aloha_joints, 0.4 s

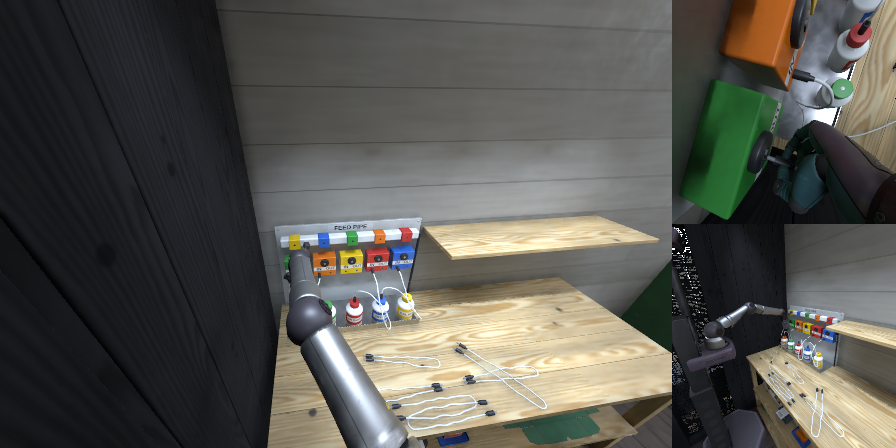R joints -27 76 -38 36 46 53 111, 814 252 232, 47 68 -56, 1 -64 -77, 2, tips 17 34 107, 18 57 108, 7 45 62, -10 44 56, -22 42 51. Torso joints 835. Base. Camera 33 144 929, 87 -12 -47, -13 -99 0
[-0.474, 1.321, -0.661, 0.621, 0.811, 0.917, 1.934, 0.02, 0.017, 0.034, 0.107, 0.018, 0.057, 0.108, 0.007, 0.045, 0.062, -0.010, 0.044, 0.056, -0.022, 0.042, 0.051, 0.835, 0.000, 0.000, 0.000]

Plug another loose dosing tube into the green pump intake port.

[-0.452, 1.330, -0.671, 0.571, 0.802, 0.968, 1.972, 0.00, 0.021, 0.056, 0.093, 0.023, 0.036, 0.092, 0.007, 0.045, 0.063, -0.010, 0.044, 0.056, -0.022, 0.043, 0.050, 0.836, 0.000, 0.000, 0.000]
